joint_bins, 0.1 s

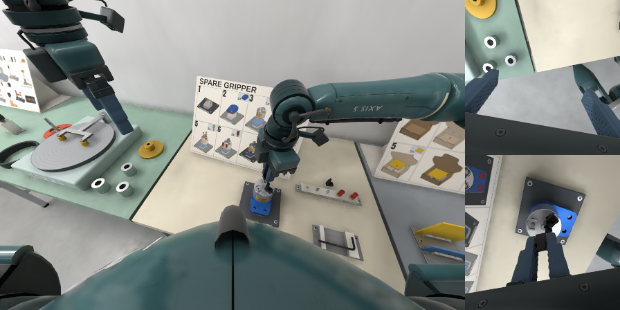R joints 99 36 -97 123 -85 85 -17, 348 -95 1001, 1 0 -100, -97 -24 -1, 13. L joints 123 56 -93 113 -64 106 19, 370 240 1174, 0 2 -100, -65 -76 -1, 110. Torso joints 420. Base. Head 0 48. Camera 108 1 1346, 67 0 -74, 0 -100 0

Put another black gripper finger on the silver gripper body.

125 125 126 128 123 126 131 1 128 128 128 128 128 128 128 255 128 128 128 128 128 128
